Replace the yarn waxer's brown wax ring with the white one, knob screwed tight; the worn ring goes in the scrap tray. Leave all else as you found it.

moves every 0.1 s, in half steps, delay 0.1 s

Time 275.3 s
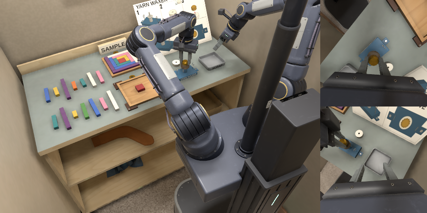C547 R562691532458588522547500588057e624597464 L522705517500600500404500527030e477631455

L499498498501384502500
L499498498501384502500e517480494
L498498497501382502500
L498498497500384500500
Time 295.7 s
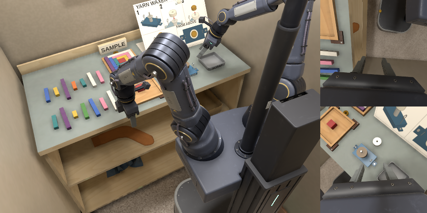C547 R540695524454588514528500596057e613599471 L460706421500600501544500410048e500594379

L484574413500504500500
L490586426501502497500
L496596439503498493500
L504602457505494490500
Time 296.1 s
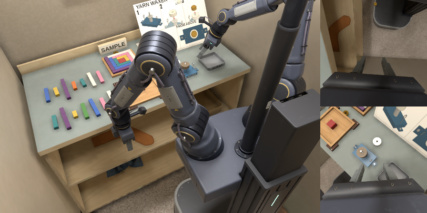C547 R540695524454588514528500596057e613599471 L457722403501600501543501410048e491596385

L510606470509490488500e376568512
L514610484509490488500e376586489
L517612494509490488500
L520608502509492488500
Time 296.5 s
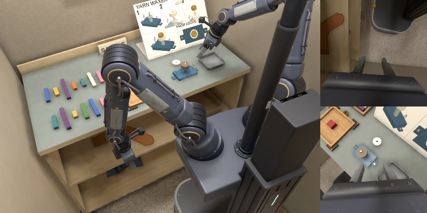C547 R540695524454588514528500596057e613599471 L458744397510599507548501412048e466609388

L523612503509492485500
L521610504508490486500
L525612506509490488500
L535604511511490487500
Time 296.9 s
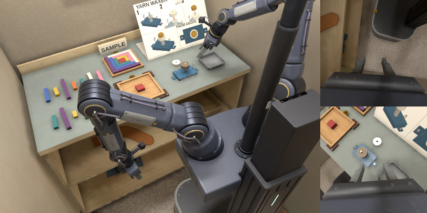C547 R539695523454588514528500596057e613599471 L462768397520597513554501416048e446633381

L545602517509490485500
L558592526511492484500
L569584533513494483500
L580570538515496482500
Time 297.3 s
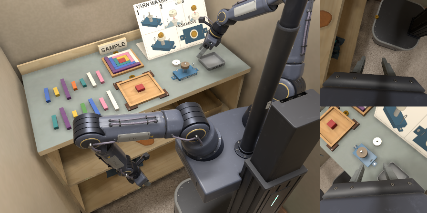C547 R539695524454588514528500596057e613599471 L471790401530593522559500419048e438660373

L591560545515500479500
L596548549516500481500
L596536549515500482500
L579524541512500485500
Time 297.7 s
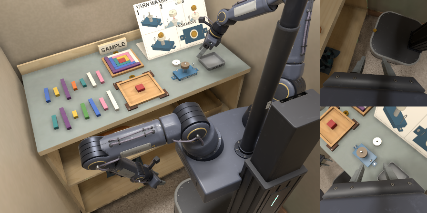C547 R539695524454588514528500596057e613599471 L489803410542585532560500420048e439683369

L558514530508500490500
L530506514504500495500
hold
L502500499
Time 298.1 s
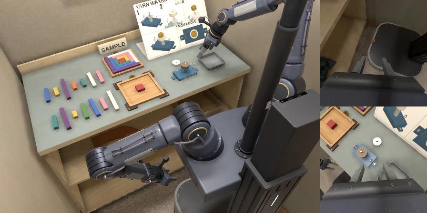C547 R539695524454588514528500596057e613599471 L501807417549579537560500420048e441694368

hold
L502498499
hold
L502500499
L502504499
Re504506495 L502506499e501508497
R502496499 L502510499e501512497
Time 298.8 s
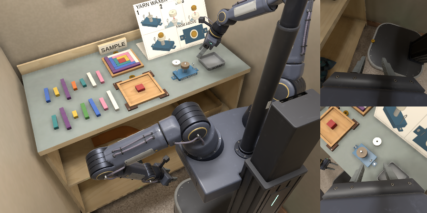C547 R539695524454588514528500596057e613599471 L501807417549579537560500420048e441695368

Re505514490 L500514500e499516498
Re507516489 L500518500e500520500
Re507520489 L502524499e500526500
Re508522486 L502526499e500528500
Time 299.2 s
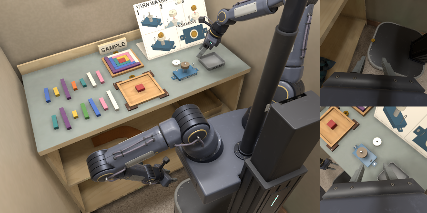C547 R539695524454588514529500596057e614602469 L501811417549579537560500420048e441698368

Re508526486 L502532499e500532500
R503498498e509530485 L500534500e500536500
Re509532485 L502536499e500536500
Re509534485 L502538499e500538500
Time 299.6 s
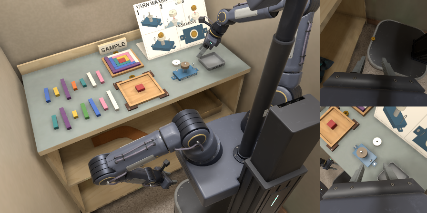C547 R540695524454588514528500596057e616608466 L501817417549579537560500420048e441705368

Re511536487 L502540499e500542500
R502498499e509538488 L500542500e500544500
Re509538488 L500544500e500546500
Re507540489 L502546499e500548500
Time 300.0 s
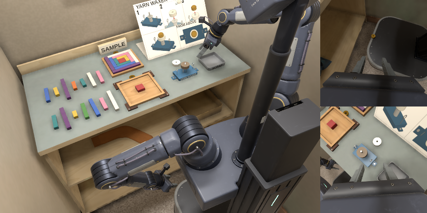C547 R540695523454588514529500596057e618615463 L501826417549579537560500420048e441713368

Re507540489 L502546499e500548500
Re505542490 L502548499e500548500
Re506542491 L500546500e500546500
Re506542491 L500546500e500548500
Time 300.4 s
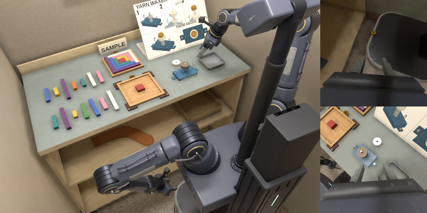C547 R540695524454588514529500596057e619623461 L502836417549579537560500420048e441723368

Re505542492 L500546500e500546500
Re503542493 L502544499e500546500
Re504542495 L502540499e500542500
Re502542496 L502540499e500540500
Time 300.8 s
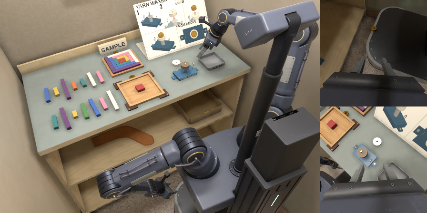C547 R540695523454588514529500596057e620632460 L502845417549579537560500420048e442733368

Re501542497 L500538500e500538500
R502500499e500542496 L500534500e497536499
Re499542498 L500530500e497532499
Re499534498 L502528499e499530498
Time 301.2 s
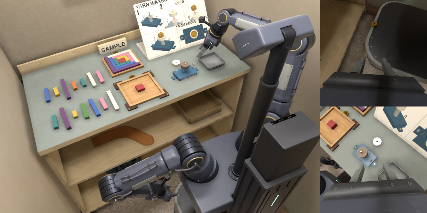C547 R539695523454588514528500596057e620641459 L502854417549579537560500420048e441741368

Re499526498 L502524499e500526500
Re499520498 L500520500e500522500
L500518500e500518500
L500514500e500514500
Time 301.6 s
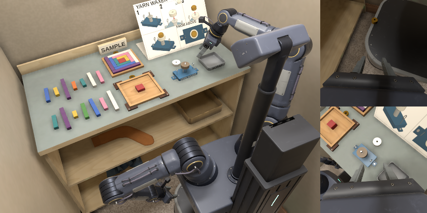C547 R540695523454588514529500596057e620647459 L502859417549579537560500420048e441746367

R502500499 L502508499e500508500
Le500504500
hold
hold
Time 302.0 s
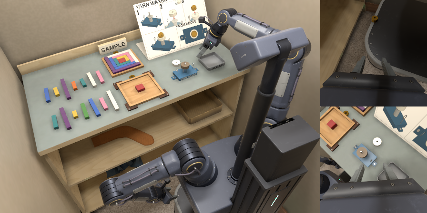C547 R539695524454588514528500596057e620648459 L502861417549579537560500420048e441748367

hold
L518500515500500500497
L538500531
L560500548
L570502558
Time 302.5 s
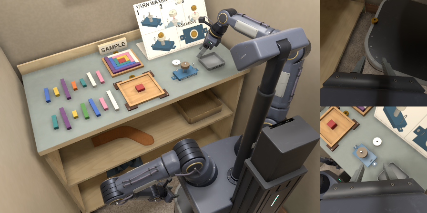C547 R539695524454588514528500596057e620649459 L505861420549579537560500420048e441751370

L578502562
L578500562
L579500564
L577500561
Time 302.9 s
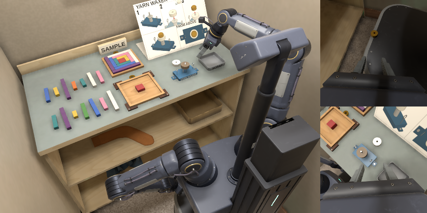C547 R539695524454588514528500596057e620649459 L521861432549579537560500420045e443762380

L578500562e531566551
L572500557e534562547
L556500545e528546542
L541500533e521532534
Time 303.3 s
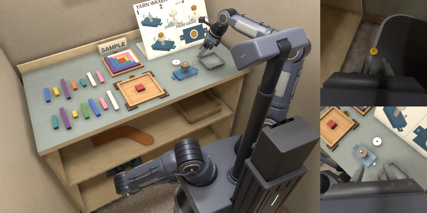C547 R540695524454588514528500596057e620648459 L536862445549579537560500420045e448775391

L520500518e510516517
Le504508507
hold
hold
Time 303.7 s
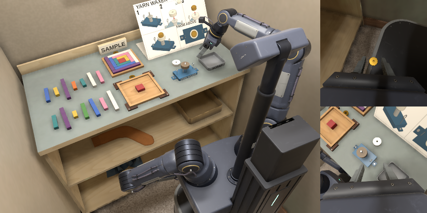C547 R540695524454588514528500596057e620649459 L542862449549579537560500420045e451780396

L500500500
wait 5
L503500501
hold
hold
hold
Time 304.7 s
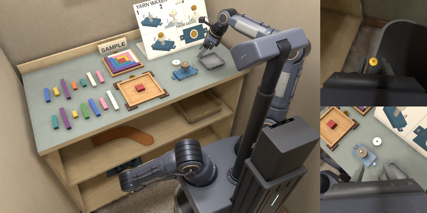C547 R540695524454588514528500596057e620649459 L542862450549579537560500420045e451780396

L501506502493498511500
L504514502485498521500
L507518503479498527500
L504518500479498527500
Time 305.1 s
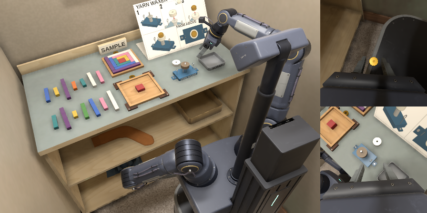C547 R540695524454588514528500596057e620649459 L543864450541585532561500421045e453782400

L504520500483498522500e526510569
L503522501487498517500e523506561
L501524502493500511500e517502546
L502524499e511502526
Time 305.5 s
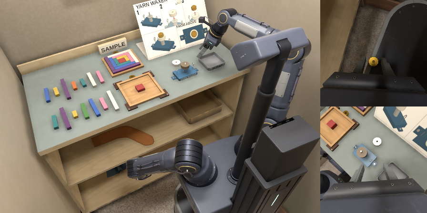C547 R540695524454588514528500596057e620648459 L543868450527594522562500422045e458784414

L501516497e505500511
hold
hold
L500498500
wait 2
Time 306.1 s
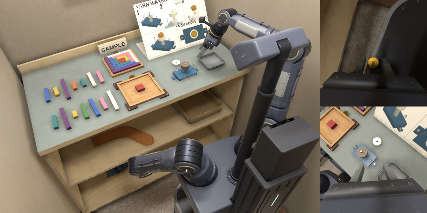C547 R540695524454588514528500596057e620648458 L543871450527594522562500421045e459784418

L497498499500500500475
hold
hold
hold
hold
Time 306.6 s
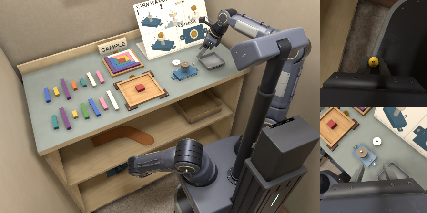C547 R540695524454588514528500596057e620648459 L543871450527594522562500421030e459784418

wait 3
R502500499
Re500494500 L502492499e499494498
Re503484501 L502484499e499486498
R501500497e503476501 L500474500e500476500
Re503470501 L500470500e500468500
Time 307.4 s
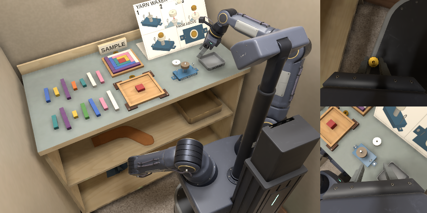C547 R540695524454588514528500596057e620647459 L543869450527594521562500421030e459783417

Re501464502 L500464500e500462500
Re499460503 L500460500e500460500
Re499460503 L499458498e500458500
Re499462503 L499460498e500460500
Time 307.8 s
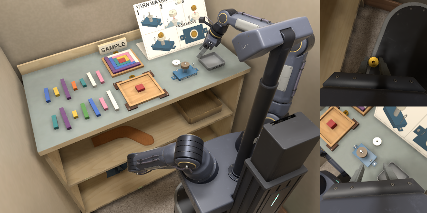C547 R540696524454588514528500596057e620640459 L543862450527594522562500421030e459775417

R501498497e498462504 L502460499e500460500
Re498466504 L502464499e500464500
Re498472504 L500470500e500470500
R502498499e498478504 L500476500e500476500
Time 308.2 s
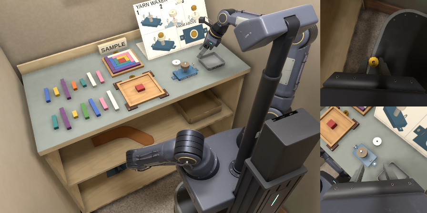C547 R540695524454588514529500596057e620632460 L543854450527594522562500421030e459768417

R502496499e499486503 L500484500e500486500
Le500494500
hold
hold
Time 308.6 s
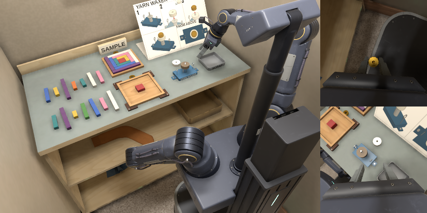C547 R540695523454588514528500596057e620629460 L543851450527594522562500421030e459764417

L477494481502500496500
L452488464504500495500
L429484445506500494500
L419482437506500491500
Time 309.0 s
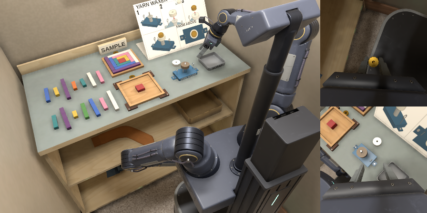C547 R540695523454588514528500596057e620629460 L537850445529593523562501421030e454761412

L409482429506500491500
L411482430506500491500
L411480430506500491500
L409478432506498491500
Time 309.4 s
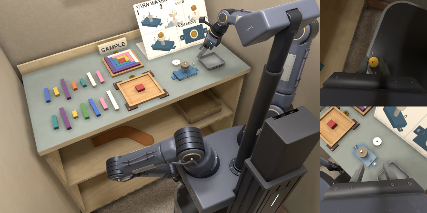C547 R540695523454588514528500596057e620629460 L518846431534590528562501421030e443747393

L411474435505496492500
L411472439500490493500
L415468446495478496500
L416466451492466498500
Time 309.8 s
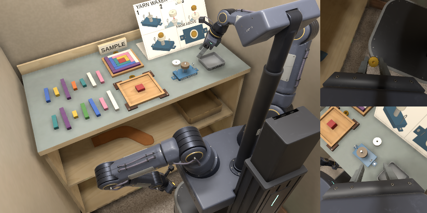C547 R540695523454588514528500596057e620629460 L499841418538587531566499425030e439729375

L418464454489462497500
L421464455489462497500
L423460458489462497500
L430458463490462499500
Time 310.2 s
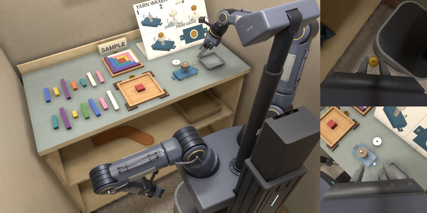C547 R539695523454588514528500596057e620629460 L482834409530589534583492446030e440713363

L438454468488462500500
L442446470487462498500
L449440475487462498500
L454434479489462497500
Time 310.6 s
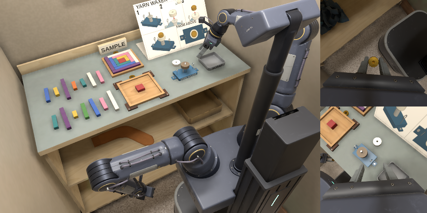C547 R539695523454588514528500596057e620629460 L469823402522592533595487471030e443698359

L458426481490462499500
L463418482490462499500
L471412487487462498500
L475404490487462498500
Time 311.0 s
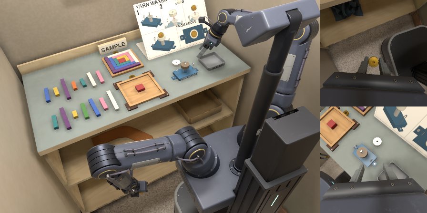C547 R539695523454588514528500596057e620629460 L461808398514594531599485500030e447679361

L481400495489462497500
L485396495489462497500
L489396497489462497500
L490398499487462498500
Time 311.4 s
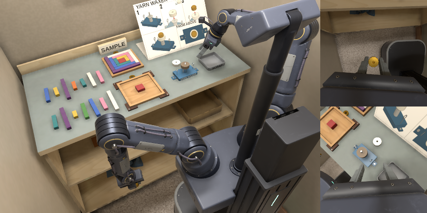C547 R539695523454588514528500596057e620629460 L457787397508596526595485528030e457656372

L490400499487462498500
L491400496489462497500
L491402496489462497500
L491398496489460497500
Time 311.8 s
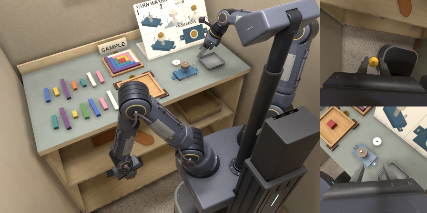C547 R539695524454588514528500596057e620629460 L454766397503598519583487554030e475637386

L492402495489462497500
L492402495487462498500
L492402498487460498500e595482482
L492402502491462496500
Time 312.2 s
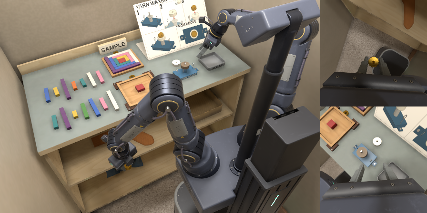C547 R540695523454588514528500596057e620629460 L452746396500599511566492575030e499627382

L499404510502474487500
L504408518518488480500
L506410525529496475500
L508412528533498473500
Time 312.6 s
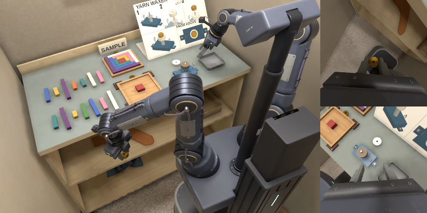C547 R540695523454588514528500596057e620629460 L452726399508598516552482584030e512626380

L509416530533498473500
L510422531533498473500
L511428538533500473500
L513430544533500473500
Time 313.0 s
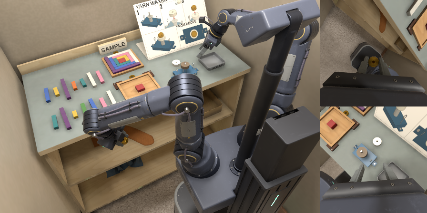C547 R540695523454588514528500596057e620629460 L454709405525589537544455578030e512626380

L515436552532498476500
L517440558534498475500
L519444566533498473500
L519448570531498474500
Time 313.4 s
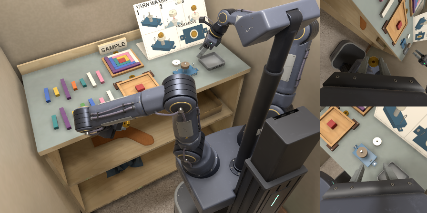C547 R540695523454588514528500596057e620629460 L457696416540573556533432565030e508626380

L523450580533498473500
L524454586533498473500
L525462588531498474500
R499500498 L527464589532498476500
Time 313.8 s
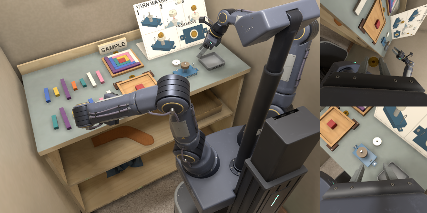C547 R540695523454588514528500596057e620629460 L462687433551550570518414548030e504627380

R481504493500494500500 L525466588532498476500
R459506483500488500500 L525466588533498473500
R439510474500484500500 L522468585531496474500
R431512472501482502500 L521468584531496474500
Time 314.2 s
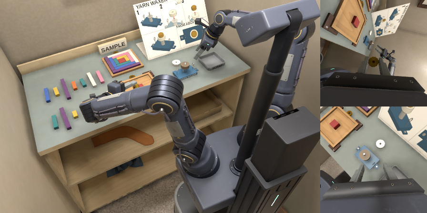C547 R534696522454588511523500597057e618629462 L467680451557523579500404528030e498628381

R438510475501482502500 L523468584531496474500
R458506481500486500500 L522468582531498474500
R478502488 L523468584531498474500
R492500495 L522468582531498474500
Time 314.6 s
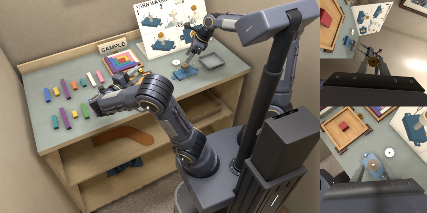C547 R522698517453588506512500599057e610631465 L471673469558495581482402506030e491630385

L522468582533496473500
L521468581531496474500
L517472569527496479500
L515478554522498482500
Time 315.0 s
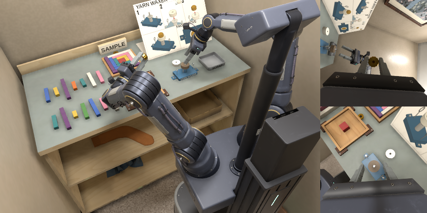C547 R522699517453588506512500599057e610631466 L475667486553467578464408485030e481633393

L510488531513498490500
L505496511
hold
hold
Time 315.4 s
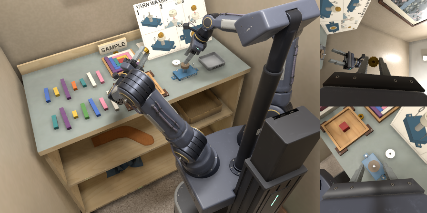C547 R522699517453588506512500599057e610631466 L476665492550457576458412478030e476636398

hold
hold
L503496498
R503498501
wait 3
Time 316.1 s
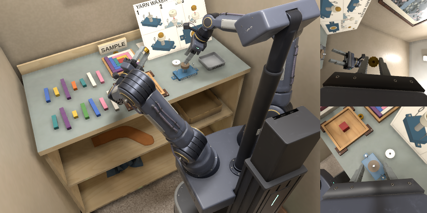C547 R522699517453588506512500599057e610631466 L476665492550458576458412478030e476636398

R501522497
R499544498
R499550498
R502540499
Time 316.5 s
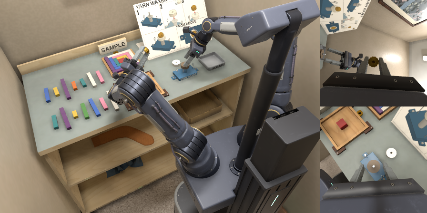C547 R522705517453588506512500599057e609631467 L476665492550458576458412478030e476636398

R503524498
hold
hold
R502496499501500502481
hold
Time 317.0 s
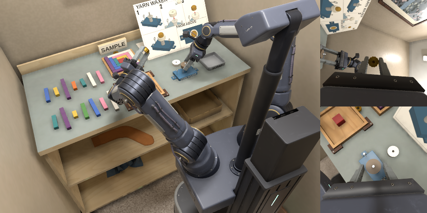C547 R522709517453588506512500599057e608632468 L476665492550458576458412478030e476636398

R502498499
hold
hold
hold
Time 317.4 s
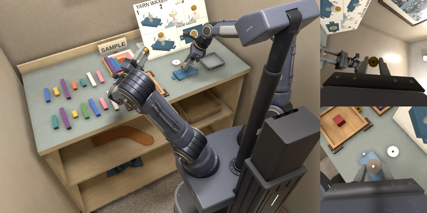C547 R522709517452588506512499599043e608632468 L476665492550458576458412478030e476636398

hold
R502498499500500500492
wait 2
R502478499
R502458499
R502442499500506500500
R507444503500514500500
